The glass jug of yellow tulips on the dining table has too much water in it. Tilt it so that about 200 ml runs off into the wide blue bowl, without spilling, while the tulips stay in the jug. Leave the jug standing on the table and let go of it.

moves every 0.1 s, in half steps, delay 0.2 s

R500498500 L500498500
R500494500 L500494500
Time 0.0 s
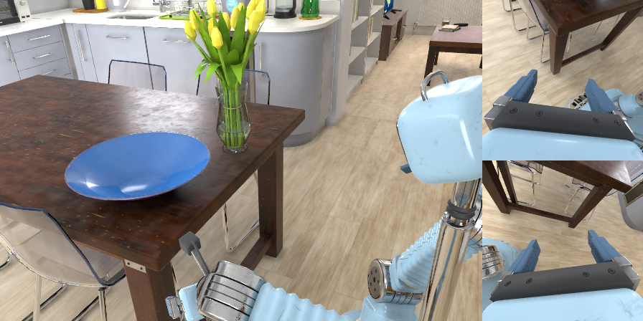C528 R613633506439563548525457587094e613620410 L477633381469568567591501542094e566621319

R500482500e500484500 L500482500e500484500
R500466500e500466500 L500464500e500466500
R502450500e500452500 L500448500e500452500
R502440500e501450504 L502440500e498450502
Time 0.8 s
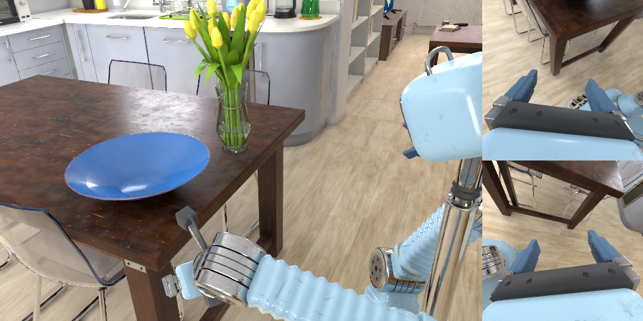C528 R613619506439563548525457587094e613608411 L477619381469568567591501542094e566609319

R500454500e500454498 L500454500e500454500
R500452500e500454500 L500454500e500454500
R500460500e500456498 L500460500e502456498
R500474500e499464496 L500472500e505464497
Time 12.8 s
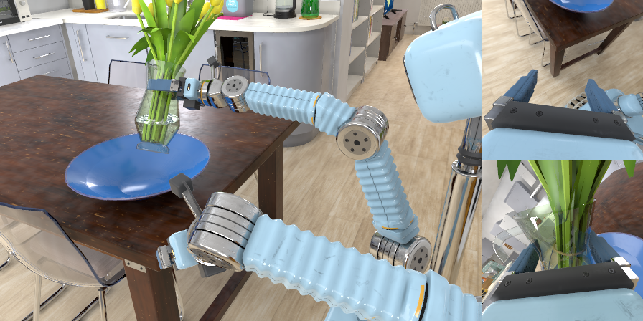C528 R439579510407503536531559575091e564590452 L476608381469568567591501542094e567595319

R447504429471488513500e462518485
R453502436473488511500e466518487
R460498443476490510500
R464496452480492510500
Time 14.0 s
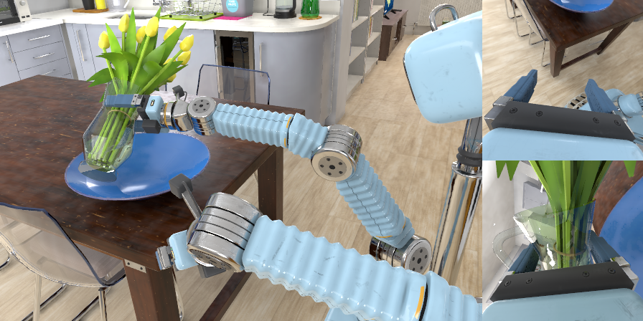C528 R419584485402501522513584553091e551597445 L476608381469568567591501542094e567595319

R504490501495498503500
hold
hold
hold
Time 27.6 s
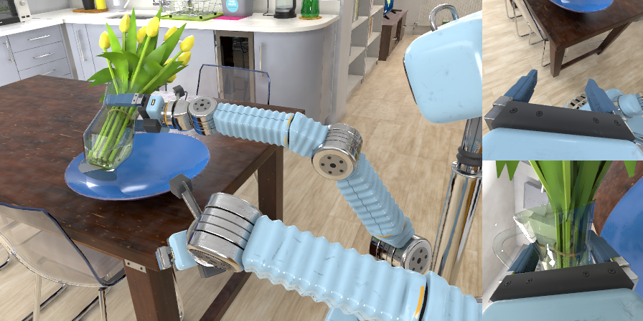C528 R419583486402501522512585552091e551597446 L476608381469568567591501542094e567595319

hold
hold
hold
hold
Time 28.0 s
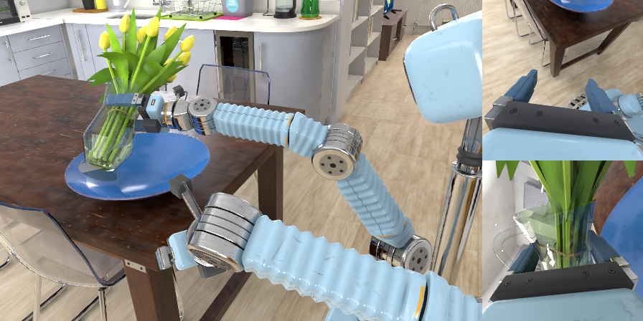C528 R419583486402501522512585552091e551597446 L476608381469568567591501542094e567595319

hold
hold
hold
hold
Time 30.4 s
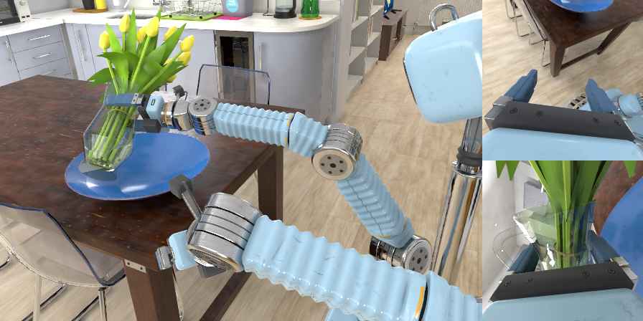C528 R419583486402501522512585552091e551597446 L476608381469568567591501542094e567595319

hold
hold
hold
hold
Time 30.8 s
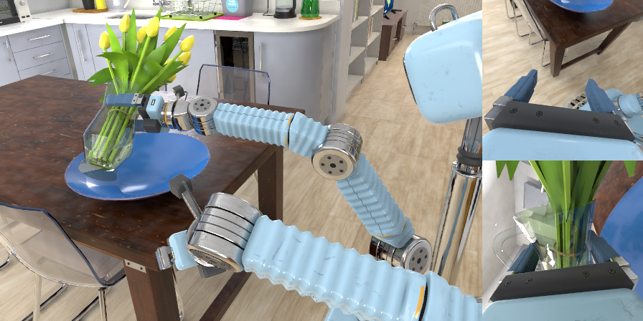C528 R419583486402501522512585552091e551597446 L476608381469568567591501542094e567595319

hold
hold
hold
hold
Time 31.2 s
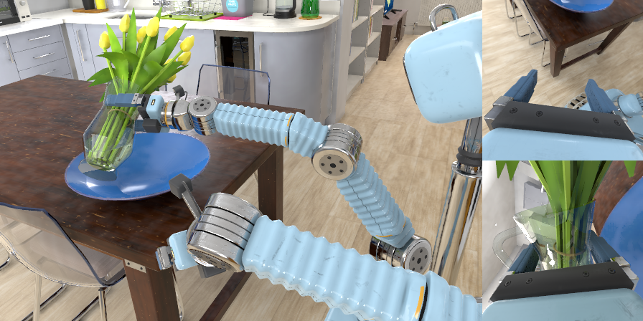C528 R419583486402501522512585552091e551597446 L476608381469568567591501542094e567595319

hold
hold
hold
hold
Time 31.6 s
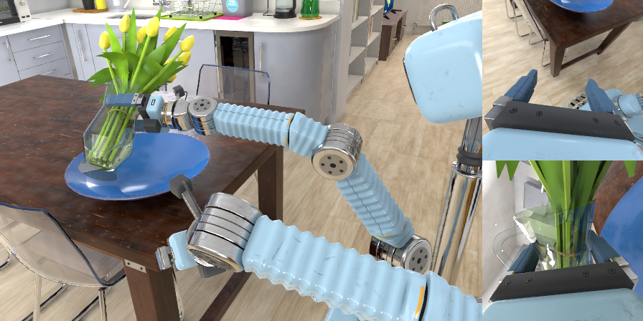C528 R419583486402501522512585552091e551597446 L476608381469568567591501542094e567595319

hold
hold
hold
hold
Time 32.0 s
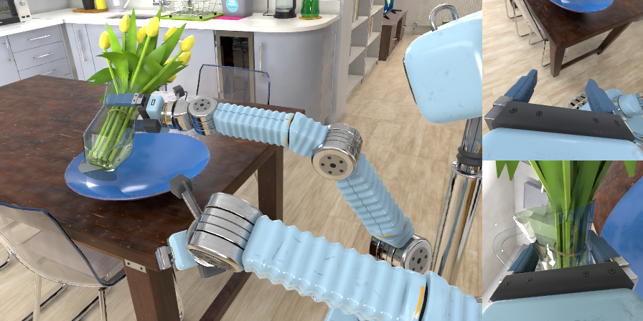C528 R419583486402501522512585552091e551597446 L476608381469568567591501542094e567595319

hold
hold
hold
hold
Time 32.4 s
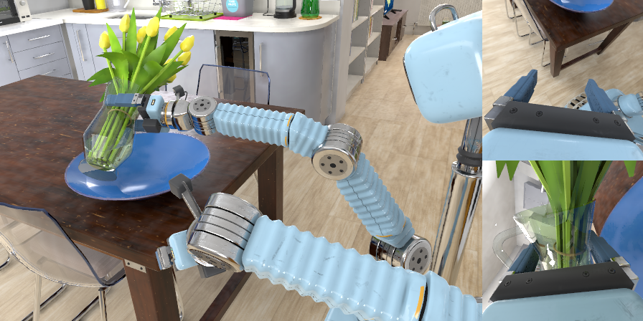C528 R419583486402501522512585552091e551597446 L476608381469568567591501542094e567595319

hold
hold
hold
hold
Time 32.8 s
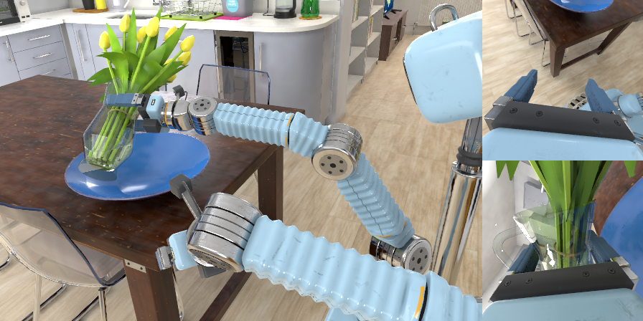C528 R419583486402501522512585552091e551597446 L476608381469568567591501542094e567595319

hold
hold
hold
hold
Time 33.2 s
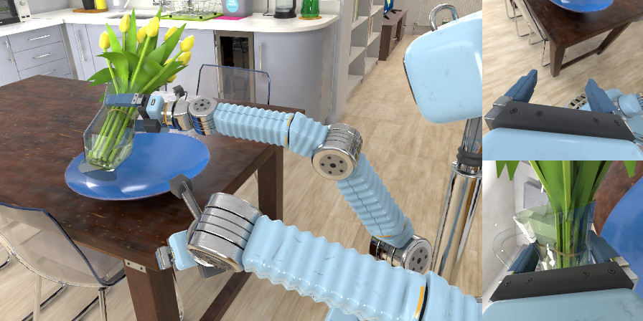C528 R419583486402501522512585552091e551597446 L476608381469568567591501542094e567595319

hold
hold
hold
hold
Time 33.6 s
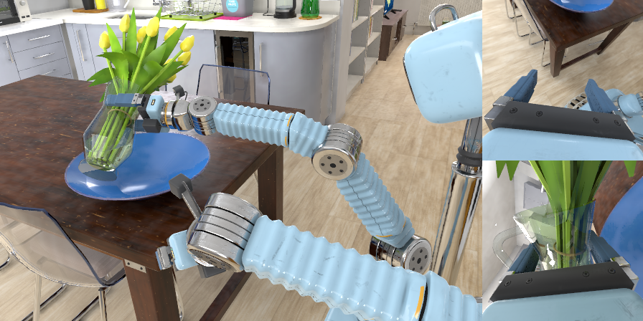C528 R419583486402501522512585552091e551597446 L476608381469568567591501542094e567595319

hold
hold
hold
hold
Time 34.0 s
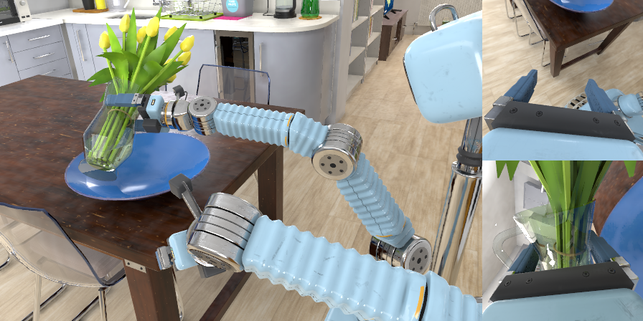C528 R419583486402501522512585552091e551597446 L476608381469568567591501542094e567595319

hold
hold
hold
hold
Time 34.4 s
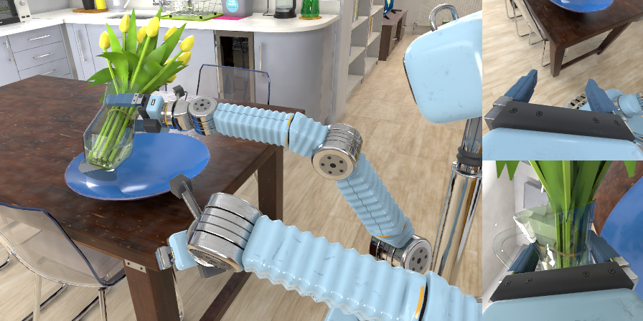C528 R419583486402501522512585552091e551597446 L476608381469568567591501542094e567595319

hold
hold
hold
hold
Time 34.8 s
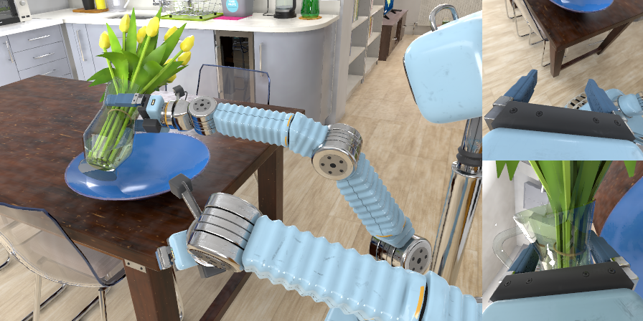C528 R419583486402501522512585552091e551597446 L476608381469568567591501542094e567595319

hold
hold
hold
hold
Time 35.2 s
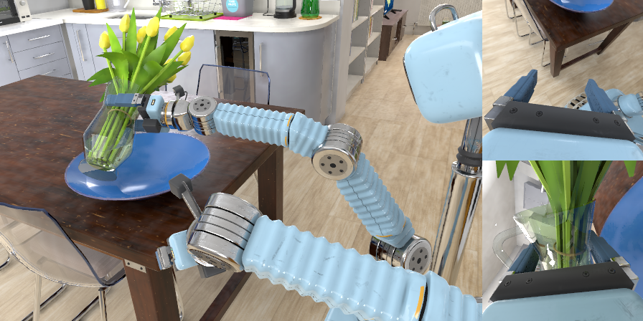C528 R419583486402501522512585552091e551597446 L476608381469568567591501542094e567595319

R510494500487498506500
R518498499478496508500
R525498499474494507500
R525498499475492505500
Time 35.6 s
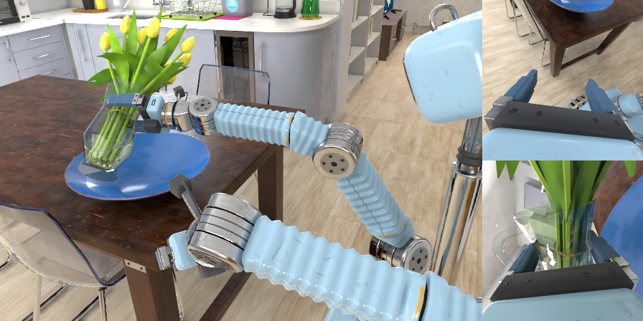C528 R420584485402500521510587548091e554595449 L476608381469568567591501542094e567595319

R521498496475494505500
R518498499474496507500
R516496499474496507500
R518496499477496506500
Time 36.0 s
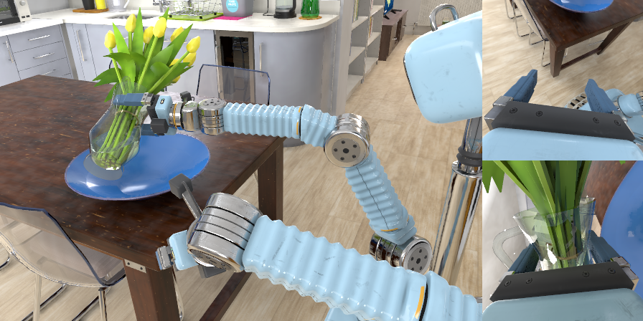C528 R424585485401500517506593536091e559593453 L476608381469568567591501542094e566595319

R518496499479496504500
R516496499479496504500
R514492501479496504500
R512486500481496504500
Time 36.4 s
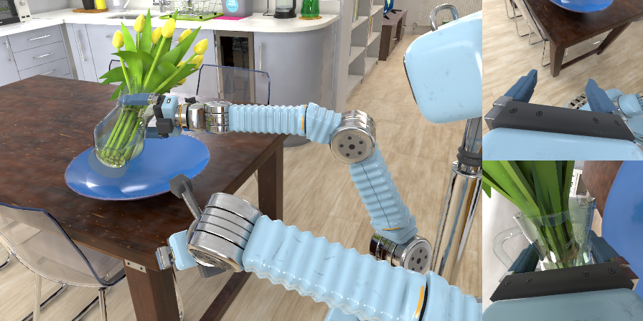C528 R427586485401500514504597526091e562592454 L476608381469568567591501542094e566595319

R510482500485498505500
R508480500487498504500
R506484499
R506488501491500502500
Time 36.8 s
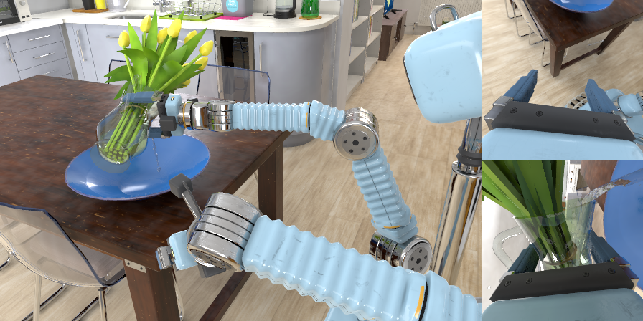C528 R428585485401500512502598519091e564591456 L476608381469568567591501542094e566595319

R504490501491500502500
R504490501491500502500
hold
hold
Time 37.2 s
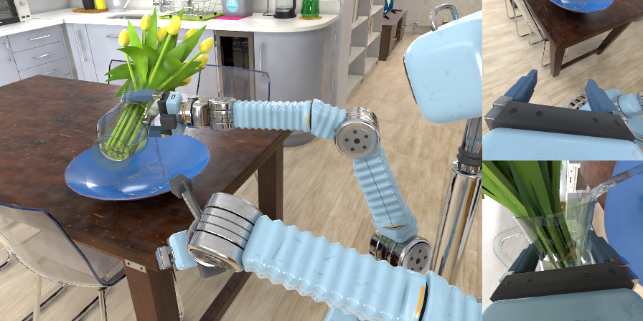C528 R429584485401501511503598518091e564591457 L476608381469568567591501542094e566595319

R502492500
hold
hold
hold
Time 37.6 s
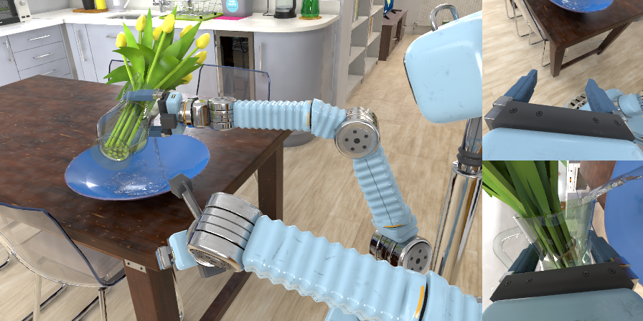C528 R429584485401500512502598517091e564591458 L476608381469568567591501542094e566595319

hold
hold
hold
hold
